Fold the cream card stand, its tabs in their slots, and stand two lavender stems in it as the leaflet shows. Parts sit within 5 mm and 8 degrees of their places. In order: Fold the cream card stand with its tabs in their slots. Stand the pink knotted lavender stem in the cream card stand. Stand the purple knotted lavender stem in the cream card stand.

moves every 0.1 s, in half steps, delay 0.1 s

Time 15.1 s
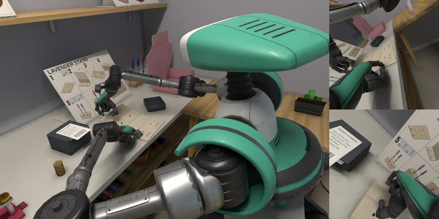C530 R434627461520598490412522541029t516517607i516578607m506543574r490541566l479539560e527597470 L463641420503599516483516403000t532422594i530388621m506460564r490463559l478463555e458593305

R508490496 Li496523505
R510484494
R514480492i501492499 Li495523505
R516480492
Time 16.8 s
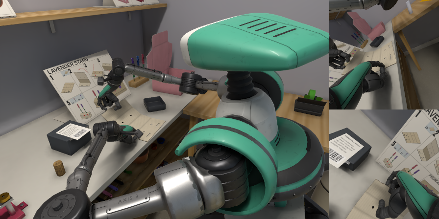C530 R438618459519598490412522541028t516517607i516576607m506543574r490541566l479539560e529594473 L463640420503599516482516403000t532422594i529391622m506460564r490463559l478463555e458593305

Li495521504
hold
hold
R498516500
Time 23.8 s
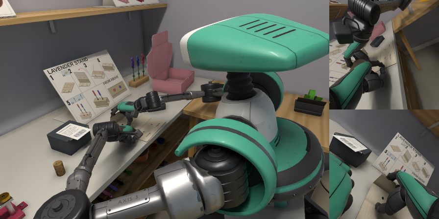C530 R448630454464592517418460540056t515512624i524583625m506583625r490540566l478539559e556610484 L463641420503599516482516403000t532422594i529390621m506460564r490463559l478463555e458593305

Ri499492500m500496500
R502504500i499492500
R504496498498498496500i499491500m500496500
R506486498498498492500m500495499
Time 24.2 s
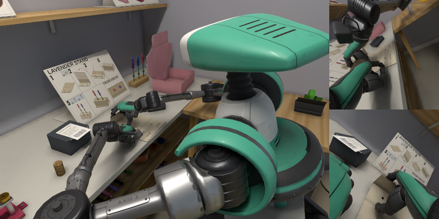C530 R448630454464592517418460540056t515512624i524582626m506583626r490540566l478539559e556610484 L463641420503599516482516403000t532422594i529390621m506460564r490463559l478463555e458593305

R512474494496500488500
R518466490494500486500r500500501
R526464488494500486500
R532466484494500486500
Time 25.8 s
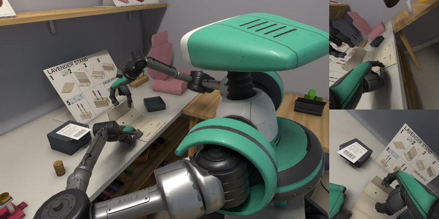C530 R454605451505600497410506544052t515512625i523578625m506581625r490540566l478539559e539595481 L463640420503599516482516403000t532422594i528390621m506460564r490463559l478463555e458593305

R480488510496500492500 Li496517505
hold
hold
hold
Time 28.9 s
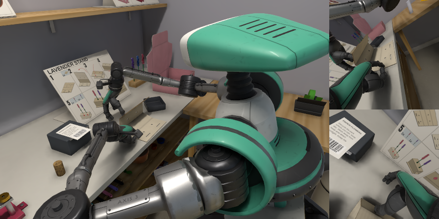C530 R445624457535592481419540543071t515507625i524593626m507593626r490540566l478539559e528597471 L463641420503599516483516403000t532422594i529390621m506460564r490463559l478463555e458593305

R550476484492498484500t500490499e514486518
R554482486492498484500t499490499e522476526
R556490484492500484500t499491499e526476530
R556500482492500486500e530480530
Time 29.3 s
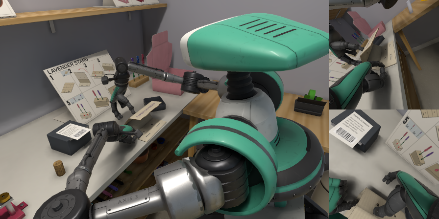C530 R457619453545586477424551540078t515500624i524593626m507593626r490540566l478539559e531594475 L463640420503599516483516403000t532422594i529390621m506460564r490463559l478463555e458593305

R556508482492500488500t500497499e536482532
R554508480t500501500e540478532
R546508482t500503500e536480528
R534504484500500500500t500504501i499500500e528484520
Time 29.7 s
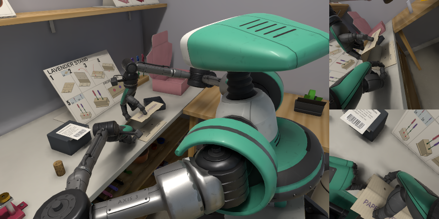C530 R470619448550583474427557538084t515495623i524595626m507594626r490540566l478539559e539589482 L463640420503599516483516403000t532422594i529390621m506460564r490463559l478463555e458593305

R520504490t499512502i499495501m500494500r500500498l501500499e518492512
R508504496500500500500t499520502i499490501m500490500r500500497l501500497
Rt500520501i499489501m500489499
Rt500509500i500493500m500493499r500500497l500500497 Li497518504
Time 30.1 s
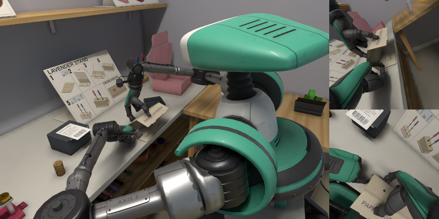C530 R474620446549583474426555539074t515503625i524593626m507592625r490540564l479539557e543587485 L463641420503599516483516403000t532422594i529390621m506460564r490463559l478463555e458593305

Rt500502500i500497500m500497500r500500497l500501498
Ri500499500m500499500r500501498
R502502500500500502500
R504504498504500508500r499501499l500501499
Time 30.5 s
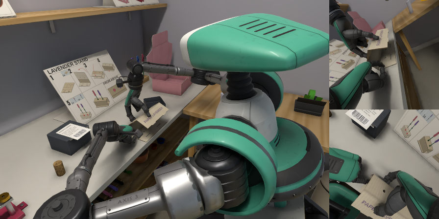C530 R474620446549583474426555539075t515503625i524593625m507592625r491540561l479540555e543587485 L463641420503599516483516403000t532422594i529390621m506460564r490463559l478463555e458593305

R510508496508500514500i500497500m499497500
R514512494512500522500t500505500i500495500m499495500l500500501
R514514494514500528500r500500501 Li496518505
R510516496514500528500i500496501
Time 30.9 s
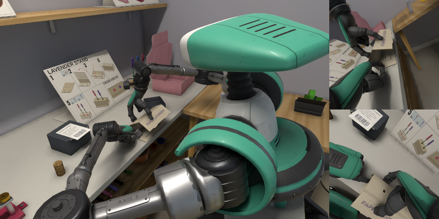C530 R476621445537591480420542543074t515502625i524592625m506591625r490541560l478540555e548587487 L463641420503599516483516403000t532422594i529390621m506460564r490463559l478463555e458593305

R504516498512500524500
R502516500510500520500 Li497519505
R500512502506500512500
hold
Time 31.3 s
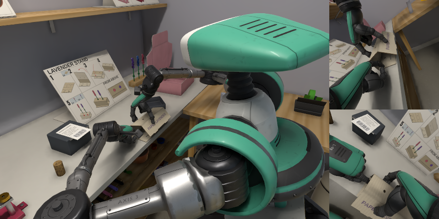C530 R477624445520597489414523545073t515502624i524591626m506590625r490541561l478540556e555589490 L463641420503599516483516403000t532422594i528390621m506460564r490463559l478463555e458593305

R496506502
hold
hold
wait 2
R494508504500502498500
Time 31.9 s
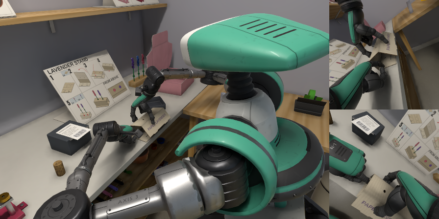C530 R477624445520597489414522546073t515502624i524590626m506590625r490541561l478540556e555589490 L463641420503599516483516403000t532422594i529390621m506460564r490463559l478463555e458593305

R492510506500506498500
R492510506
hold
Rt499508500i499497500m501497501
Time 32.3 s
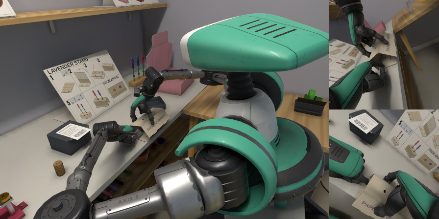C530 R476625445520597489415523548072t515502624i524590626m506589625r490541561l478540556e555589490 L463641420503599516483516403000t532422594i529390621m506460564r490463559l478463555e458593305

Rt499509500i499496500m501496501
Rt500510500i499495500m501495500r500500499l501500499 Li497520505
Rt500511500i500494500m500493500r500501499
Rt500513500i500493500r500501498
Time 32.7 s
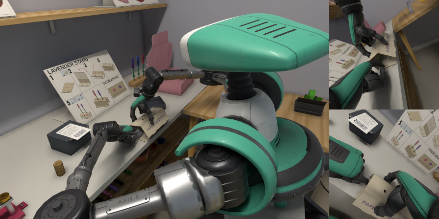C530 R476625445520597489415523548070t515504624i524589626m507589625r490541561l479540555e555589490 L463641420503599516483516403000t532422594i529390621m506460564r490463559l478463555e458593305

Rt500514500i500492500m500492500l500500499
Rt500515500i499492500m500491499
hold
Rt500516499i499491500m500490499r500501499l500501499
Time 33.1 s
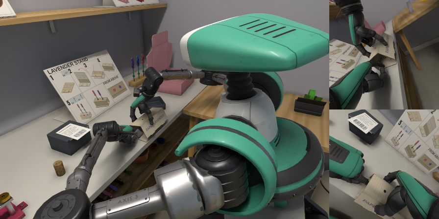C530 R476625445520597489415523548067t515506625i524588626m507588625r490542560l478540554e554589490 L463641420503599516483516403000t532422594i529390621m506460564r490463559l478463555e458593305

hold
Rt500517499i499489500m500489499r500501498l500501498
Rt500517499i499488500
Rt501518499m500488499r500500498
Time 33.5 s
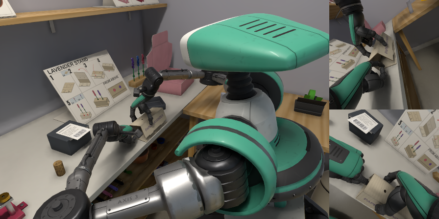C530 R476625445520597489415522548064t515508624i524588626m507588625r490543558l478541553e555589490 L463641420503599516483516403000t532422594i529390621m506460564r490463559l478463555e458593305

hold
hold
hold
hold
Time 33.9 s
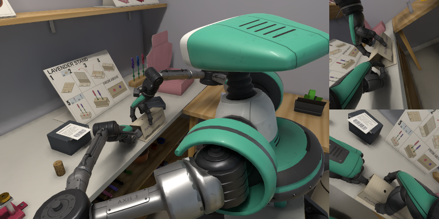C530 R476625445520597489415522548062t515510625i524587626m507587625r490542557l478542552e555589490 L463641420503599516483516403000t532422594i529390621m506460564r490463559l478463555e458593305

hold
R500506498502500504500
R502508496504502508500
R504512496508502514500t500517498i499488499r499501499l500500499 Li496520505
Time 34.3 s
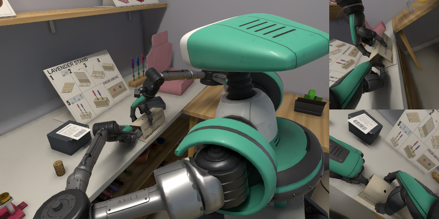C530 R476625445517598490415519549061t515510625i524587626m507586625r490542557l478542552e555590490 L463640420503599516483516403000t532422594i529390621m506460564r490463559l478463555e458593305

R506516494510502518500
R506516494510500518500 Li496519505
R504518496508500516500t501511499i500494500m500494500
R502516496506500512500t501506499i500497500m500497500
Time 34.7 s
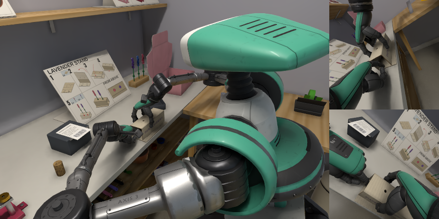C530 R476627445503600498414503551059t514512624i523586625m506586625r489543556l478542551e558591491 L463640420503599516483516403000t532422594i529390621m506460564r490463559l478463555e458593305

R500516498504500506500t501503500i500499500m500498500 Li496519505
R500514498502498502500t501500500i500499500m500499500
R498510500t501499500i500499500l501500501
Rt501502500i500496500m499496500r500499501
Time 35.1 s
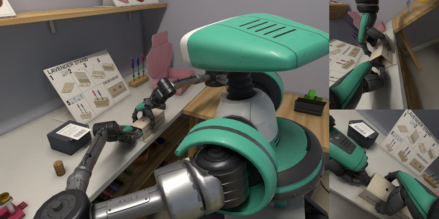C530 R477628444498600501414497550064t515510624i524588625m506588625r489543556l478542551e560592491 L463640420503599516483516403000t532422594i529390622m506460564r490463559l478463555e458593305

Rt501508500i500493500m499492499
Rt501515499i500488500m500488498
Rt501518499i499488500m500488499r500501500
R494508504i499488500m500488499r500501499l500500499
R492512504t501518499
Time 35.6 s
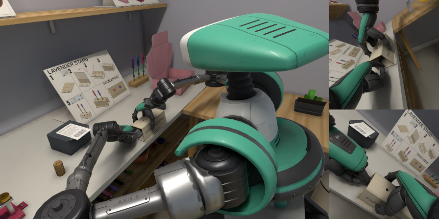C530 R477628444498600501414497550063t515509624i524587625m506587625r490542557l478542552e560592491 L463640420503599516483516403000t532422594i529390622m506460564r490463559l478463555e458593305

Rt501521497i499484499m500484498
hold
hold
R500512500498500496500t500510499i500493500m500493499
R500516500t500501500i500501500m500501500
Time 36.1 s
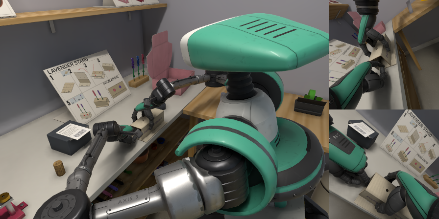C530 R476629445497600501414497550057t515512624i524584625m506584625r490543556l478542551e560592491 L463640420503599516483516403000t532422594i528390622m506460564r490463559l478463555e458593305

Rm499500500 Li497518504
R500512500t500501500i500499500m500499500
Ri500499500m500499500r500497510l501498509
Rt500506500i500496500m500497500r500497509l501498508
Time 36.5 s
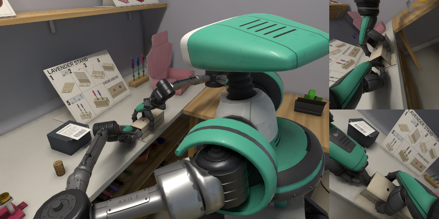C530 R476630445498600501414498550060t515511624i524586625m506586625r490543556l478542551e560593491 L463640420503599516483516403000t532422594i529390621m506460564r490463559l478463555e458593305

Rt501512499i499493500m500493499r500499505l501499504
Rt501516498i499490500m500490499r500501498l501500498 L498518496
Rt501513498 L498512500
Rt501510499i500493500m500493499r500500497l501501498 L498500502
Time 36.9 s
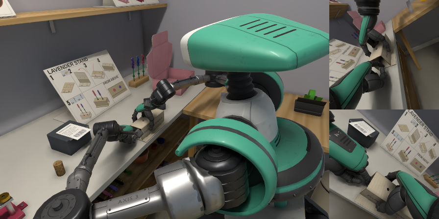C530 R476630445498600502414498550058t515514624i524586625m506586625r490540561l479540556e560593491 L463640420503599515483515403000t532422594i528391621m506460564r490463559l478463555e458593305

Rt500507500i500496500m500496500r500500498l500500499 L498490500
R500508500t500503500i500499500m500499500r500500501 L494482488
Rt500501500i500501500m500501500l500500501 L492476472i499510502
R500506500t500500499i500502500m500502500l500500501 L488466456i501498500
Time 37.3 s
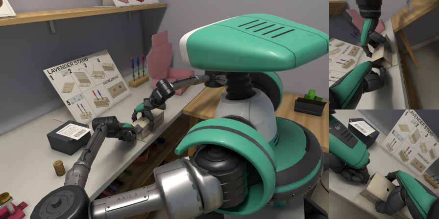C530 R476630445498600501414498550059t515512624i524586625m506586625r490540561l479540555e560593491 L462637418502599511483512402000t532422594i526407625m506460564r490463559l478463555e458591306

R498502500t500501500m500501500 L486456448i502489498
R498490500t500499500i500501500m500501500e498488500 L484440448i502487497e514468454
R498472502t500496500i500504500m500504500 L486426450i502489497
R498446502t500491500i500505500m500505500r500500502l500500501 L488416450i501492497
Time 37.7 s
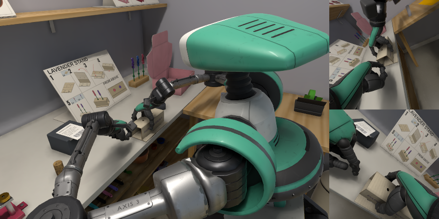C530 R476628445499600501414499550062t515511624i524588625m506588625r490540561l478540556e560592491 L459626407501599511483511402000t532422594i528396623m506460564r490463559l478463555e460587296

R498432500498500498500t500493500i500503500m500503500l500500502 L488418450
R498436500i500499500m500499500r500500502l501499502 L486418450
R498456500r500500502l500500502 L486420450
R498478502r500500502l500500501 L488436460
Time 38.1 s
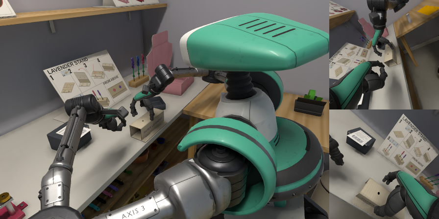C530 R476615445500600500414500550073t515504624i524591625m506591625r490540564l479539558e558587491 L456608396501599511483511402000t532422594i528390621m506460564r490463559l478463555e464581288

Rr500500502l500500501 L492456474
R500500500 L496478488
L498492496
hold
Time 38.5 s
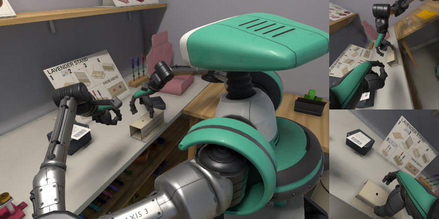C530 R476613445500600500414500550072t515504624i524591625m506590625r490540566l478539559e557586491 L455600391501599511483511402000t532422594i528390621m506460564r490463559l478463555e466578285

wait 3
R502498500
R504498498
hold
hold
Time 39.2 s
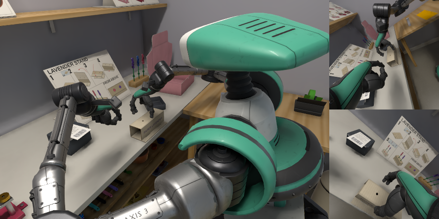C530 R476613444500600500414500550072t515504624i524591625m506590625r490540566l478539559e557586491 L455600391502599510483511402000t532422594i528390621m506460564r490463559l478463555e465578285

hold
Lt500503504i500500501m500500502
Lt499519519i498501501m499503514r500500501l500499500
Lt493546530i497503502m499484546l501499501
Lt489570525i496504502m500456556r500498505l501499503
